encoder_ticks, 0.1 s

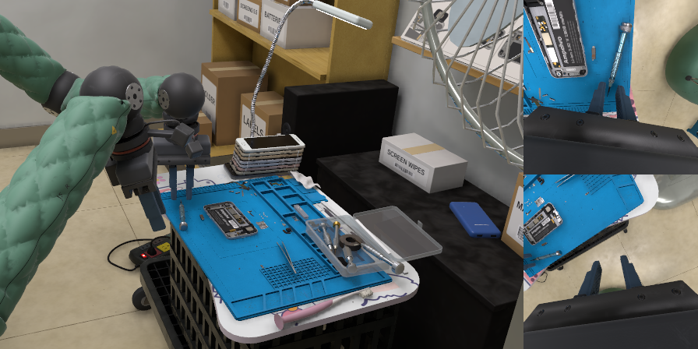R joints 30 38 -42 130 40 -105 58, 612 -151 134, 29 5 -95, 1 -100 -5, 34. L joints 34 31 -48 113 47 -108 149, 650 114 37, 0 0 -100, -100 -5 0, 19. Torso joints 441. Base. Camera 644 -1005 618, 14 89 -43, 99 -12 6
2393,2483,1565,3528,2506,851,2711,34,2430,2403,1498,3329,2584,817,3741,19,441,0,0,2048

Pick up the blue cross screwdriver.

2392,2483,1565,3528,2506,851,2711,34,2420,2404,1495,3323,2573,834,3737,19,441,0,0,2048
